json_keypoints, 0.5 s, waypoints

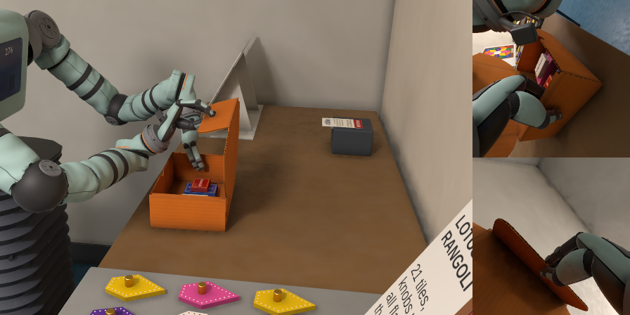R 580 8 212, 100 0 2, -2 0 100, 0, tips 13 33 104, 18 43 105, 4 44 105. L 533 122 47, 34 5 -94, -17 98 -1, 4, tips 13 -35 103, 17 -49 105, 4 -52 105. Base. Camera 772 -1045 556, -12 92 -38, 99 13 2
{"right": {"points": [460.4, 8.4, 209.5, 580.5, 8.4, 201.6, 580.2, 8.4, 221.6], "thumb": [13.4, 33.3, 103.8], "index": [17.7, 43.0, 105.5], "middle": [4.1, 43.7, 104.9]}, "left": {"points": [492.9, 115.4, 159.4, 531.2, 133.2, 46.5, 535.3, 110.1, 46.7], "thumb": [12.6, -34.6, 103.3], "index": [17.4, -49.5, 105.0], "middle": [4.2, -51.9, 104.8]}, "base": [0.0, 0.0, 0.000]}

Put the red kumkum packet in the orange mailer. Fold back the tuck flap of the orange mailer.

{"right": {"points": [463.0, 7.7, 207.1, 582.9, 7.1, 195.2, 583.0, 7.1, 218.7], "thumb": [13.2, 30.0, 104.1], "index": [17.7, 46.5, 105.7], "middle": [4.3, 47.0, 105.1]}, "left": {"points": [493.3, 115.5, 159.7, 531.9, 131.9, 46.8, 535.3, 112.2, 46.9], "thumb": [19.0, -67.6, 81.4], "index": [16.4, -23.5, 90.1], "middle": [4.2, -39.9, 98.8]}, "base": [0.1, 0.0, 0.000]}
